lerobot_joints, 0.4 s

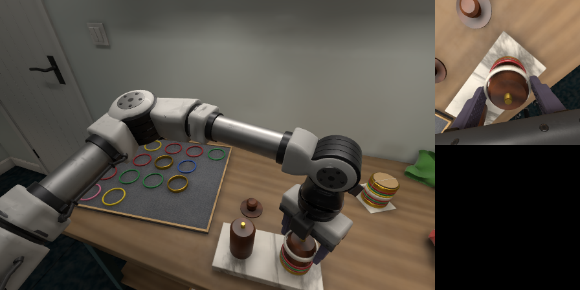R joints 2 103 89 97 77 89 -67, 564 -411 101, 0 0 -100, -54 -84 0, 68. Torso joints 581. Base. Camera 285 -335 538, 75 29 -60, 34 -94 -2
{"j1.pos": 2.5, "j2.pos": 102.9, "j3.pos": 89.3, "j4.pos": 97.2, "j5.pos": 77.3, "j6.pos": 89.3, "j7.pos": -67.2, "grip.pos": 62, "t1.pos": 581.1, "forward.pos": 0.0, "left.pos": 0.0, "turn_left.pos": 0.0}

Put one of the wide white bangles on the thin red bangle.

{"j1.pos": 2.5, "j2.pos": 101.2, "j3.pos": 91.4, "j4.pos": 98.0, "j5.pos": 79.3, "j6.pos": 87.2, "j7.pos": -67.6, "grip.pos": 72, "t1.pos": 581.1, "forward.pos": 0.0, "left.pos": 0.0, "turn_left.pos": 0.0}
